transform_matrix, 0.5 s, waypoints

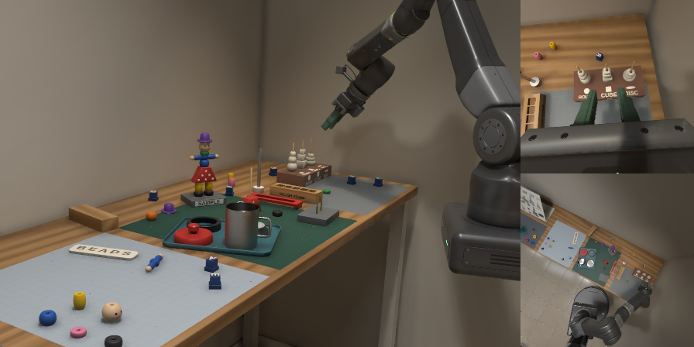R 489 -516 179, 60 -20 -77, -32 -95 0, 30. Base. Camera 310 1356 458, 19 -95 -23, -98 -21 4
matrix: 0.734 -0.319 0.600 0.489 -0.246 -0.948 -0.202 -0.516 0.633 0.001 -0.774 0.179; gripper: 0.030
base: 0.000 0.000 0.000

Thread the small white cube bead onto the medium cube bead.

matrix: 0.734 -0.320 0.598 0.476 -0.248 -0.947 -0.202 -0.511 0.632 0.000 -0.775 0.186; gripper: 0.080
